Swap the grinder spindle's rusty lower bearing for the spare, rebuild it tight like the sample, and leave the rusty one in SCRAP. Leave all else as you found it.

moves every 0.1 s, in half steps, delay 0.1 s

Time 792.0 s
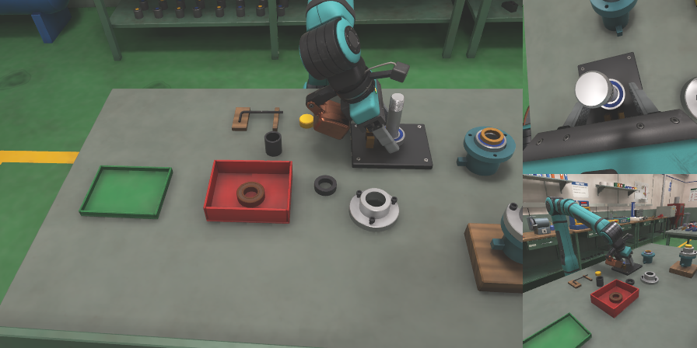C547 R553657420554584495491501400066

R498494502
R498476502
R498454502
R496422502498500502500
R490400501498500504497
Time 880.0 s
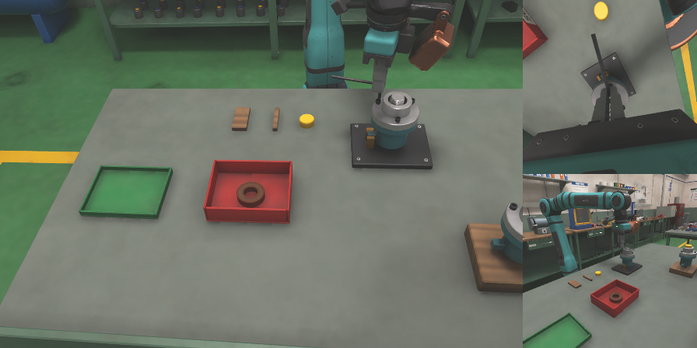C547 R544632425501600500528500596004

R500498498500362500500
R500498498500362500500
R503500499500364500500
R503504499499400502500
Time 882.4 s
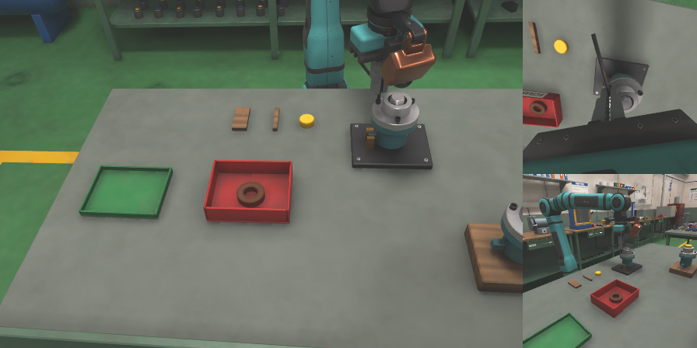C547 R545634426500600500598500518004

R506500500500642500500
R504500499500642500500
R504500499500640500500
R503500498498640501500
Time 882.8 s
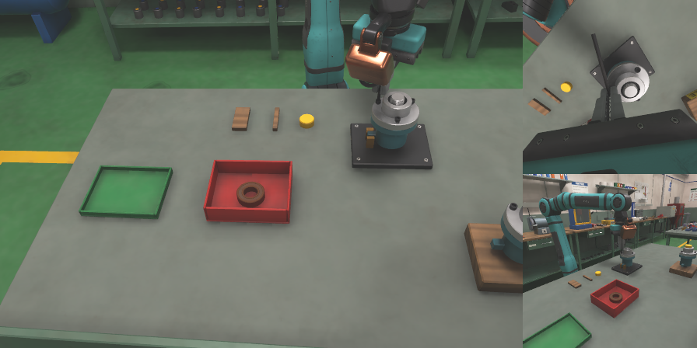C547 R545634426500600500573500432004

R503500497499642501500
R502500497500642500500
R501500498500642500500
R500500498500640500500
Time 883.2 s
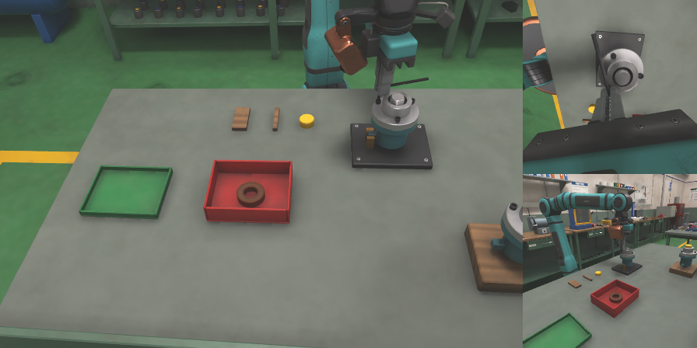C547 R546634425499600500509500400004

R500500498500640500500
R498500498500642500500
R497500497500642500500
R496498498500632500500
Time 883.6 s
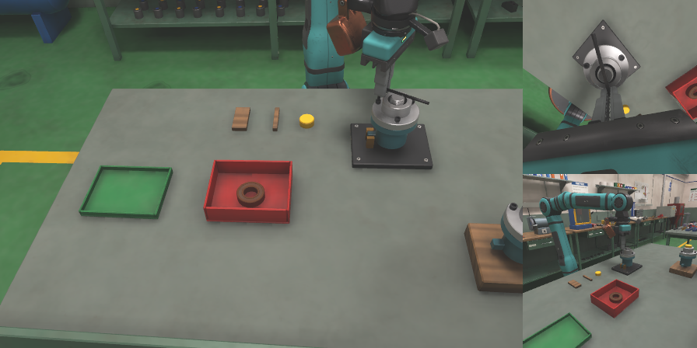C547 R546634425500600501433500426004

R497490500500586500500
R500484500500530500500
R501482503500458500500
R503488503500404500500
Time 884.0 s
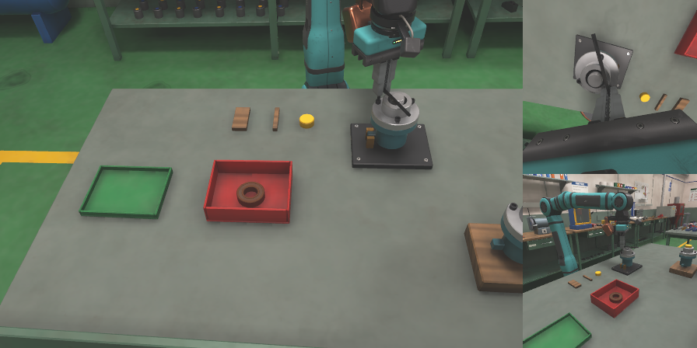C547 R545632424500600501408500461004

R502494505498372499500
R503498507498360499500
R503498506499360501500
R501498506498362501500
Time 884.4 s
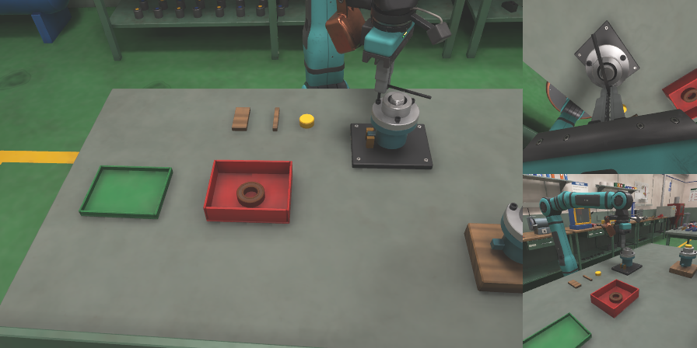C547 R546632425500600500456500410004

R500498506500362500500
R499498506500364500500
R498498506500364500500
R499500506498364500500
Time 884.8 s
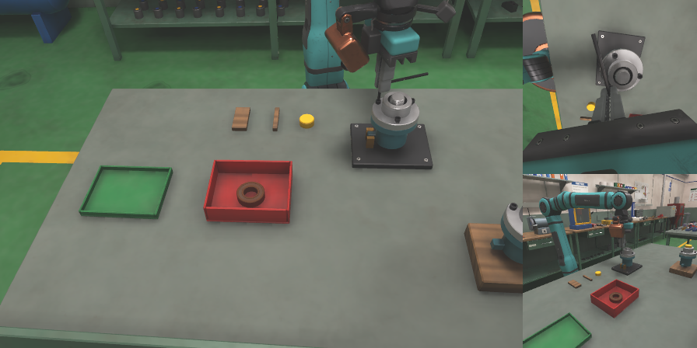C547 R546632425499600500534500406004

R497500505498362499500
R496498505500362500500
R495498504500362500500
R495498503500364500500
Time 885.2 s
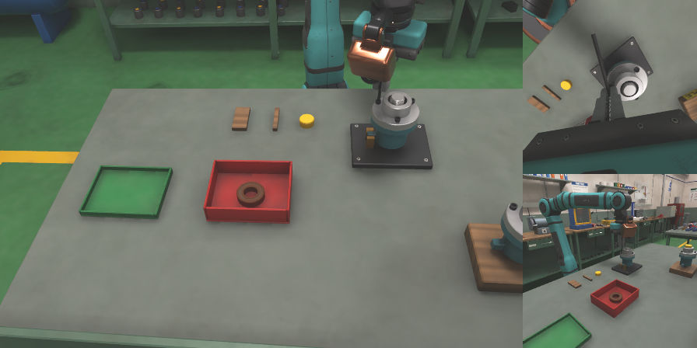C547 R545632426500600499591500460004

R495500504500364500500
R496498502500364500500
R496498500500362500500
R496498499500362500500
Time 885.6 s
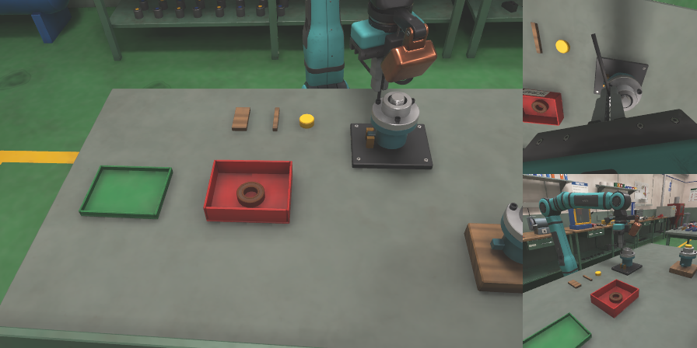C547 R545632426500600499593500537004

R496500498501362498500
R498500499501362498500
R499498498500364500500
R499498498500364500500
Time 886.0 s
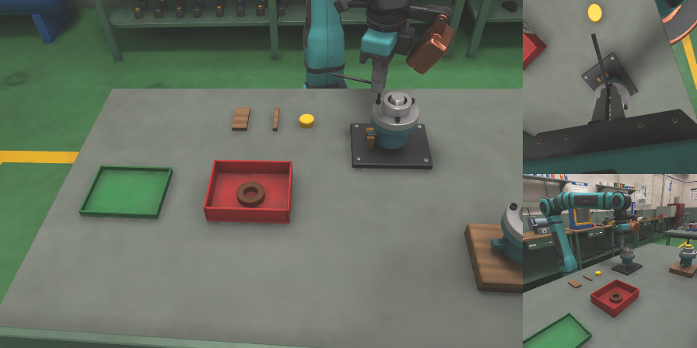C547 R544632425501600500537500593004

R499498498500364500500
R502500498500362500500
R502500496500360500500
R503500499500364500500
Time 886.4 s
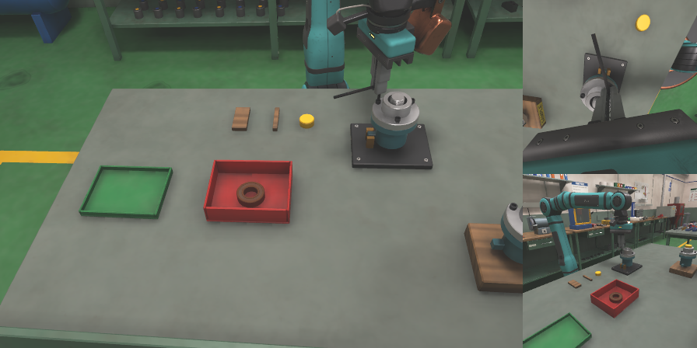C547 R544632425501600500459500591004

R503504499500400500500
R501508501500444500500
hold
hold
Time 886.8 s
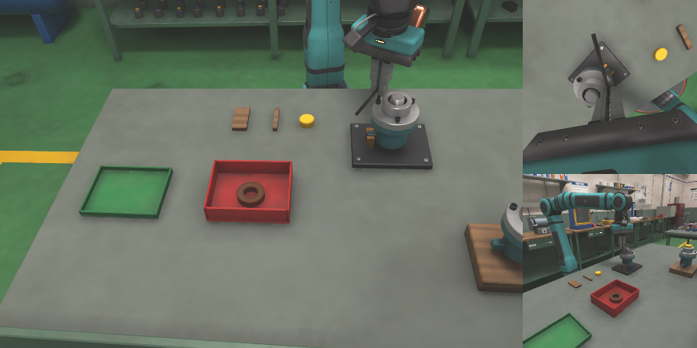C547 R544633424500600501418500557004

hold
hold
R499500503500544500500
R498500504500590500500
R496500505500626500500
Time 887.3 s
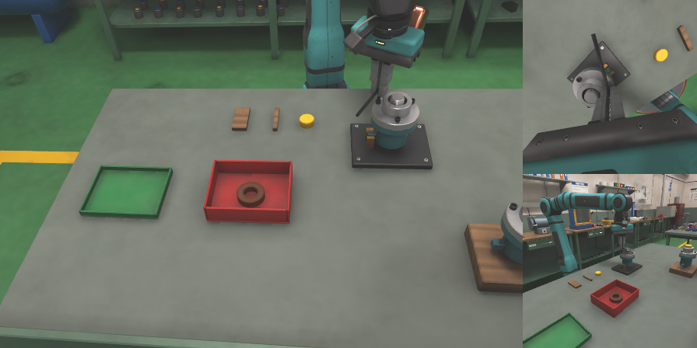C547 R544634424501600501420500560004

R497500506500638500500
R498500506500640500500
R500500506500642500500
R501500506500642500500
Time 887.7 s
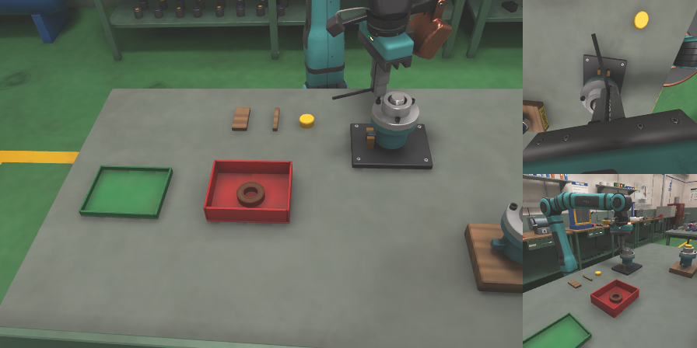C547 R544634425501600500484500599004

R502500506500642500500
R502500506500640500500
R503500505498640501500
R504500505498640501500
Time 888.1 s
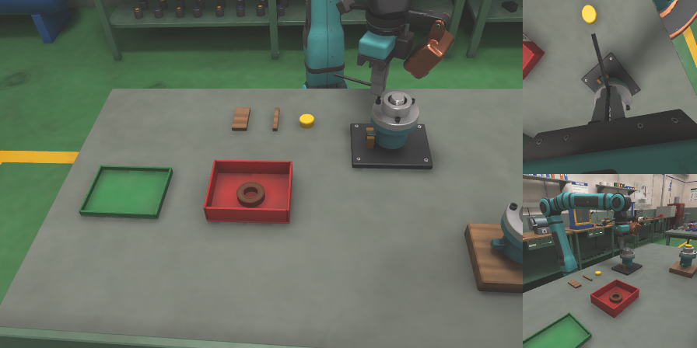C547 R544634426501600500562499578004

R505500504499642502500
R505500503500642500500
R506500502500642500500
R506500500500640500500
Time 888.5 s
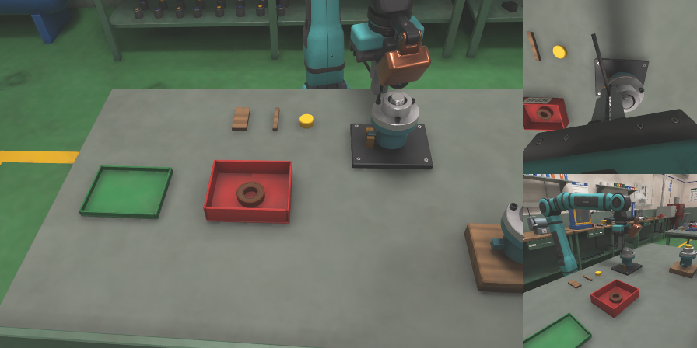C547 R545634426500600500600500497004

R504500499500640500500
R504500499500642500500
R503500498500642500500
R503500497500642500500
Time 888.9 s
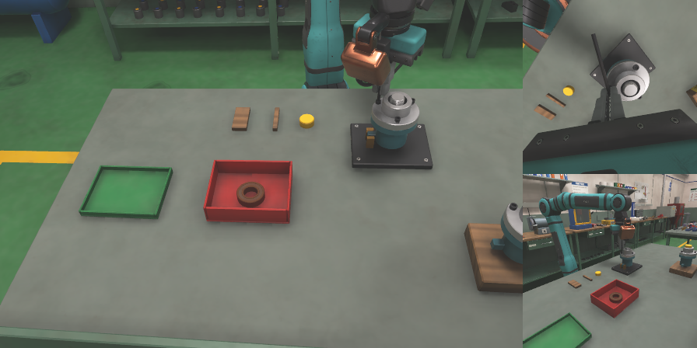C547 R545634426500600500573500432004

R502500497500640500500
R501500498500640500500
R500500498500642500500
R500500498500642500500
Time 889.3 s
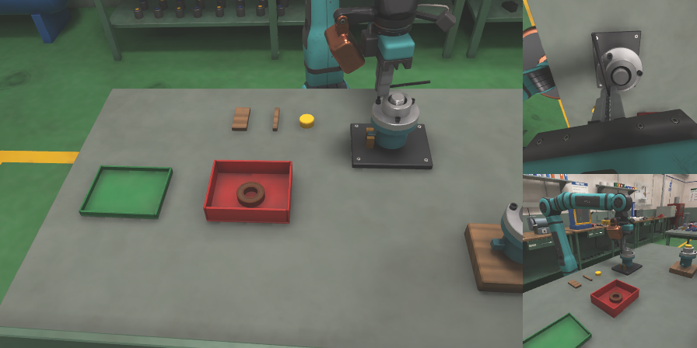C547 R546634425500600500489500401004

R498500498500642500500
R497500497500640500500
R496498498500632500500
R497492500500588500500
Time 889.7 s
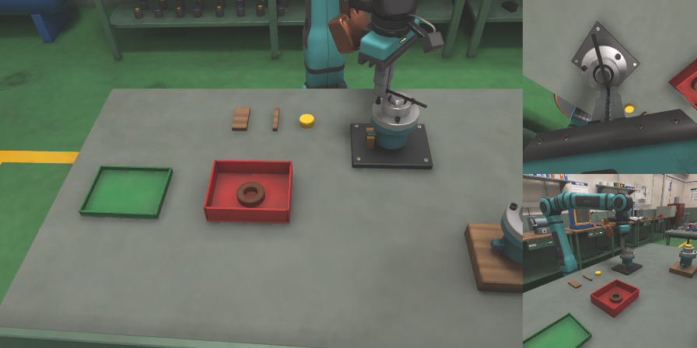C547 R546634425500600500426500433004

R500484500500530500500
R501482503500458500500
R503486503500404500500
R502494505500372500500
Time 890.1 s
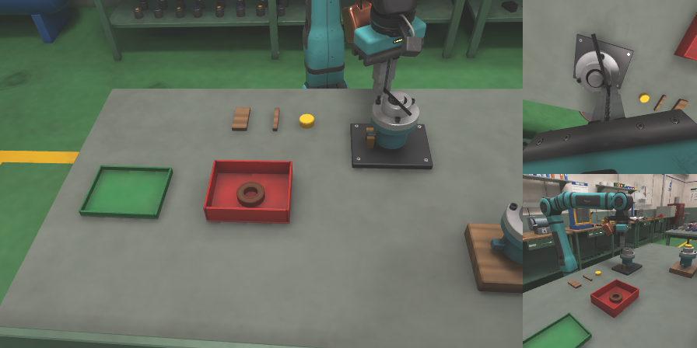C547 R545632424500600501410500457004

R503498507500360500500
R503498506500360500500
R501498506498362501500
R500498506498362501500
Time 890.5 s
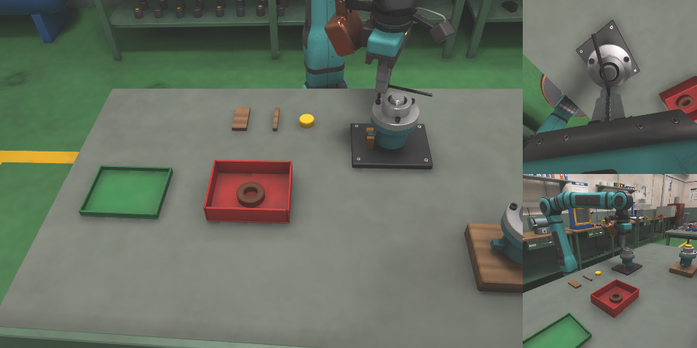C547 R546632425499600501475501403004

R499498506498362500500
R498500506500362500500
R499500506500364500500
R497500505500364500500
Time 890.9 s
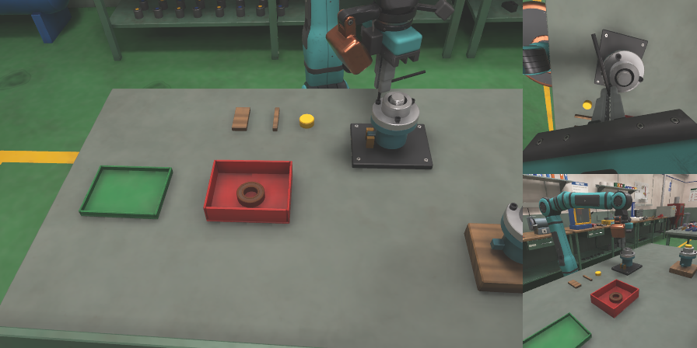C547 R546632425499600500544500410004

R496498505500364500500
R495498504500362500500
R495498503499362498500
R495498504499362498500
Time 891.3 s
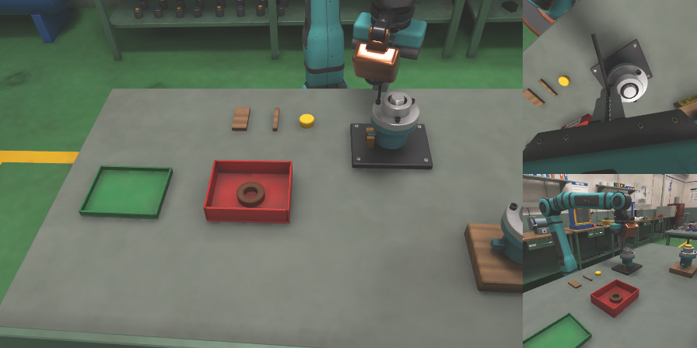C547 R545632426499600499598500479004

R496498502500364500500
R496498500500364500500
R496500499500364500500
R496500498500362500500
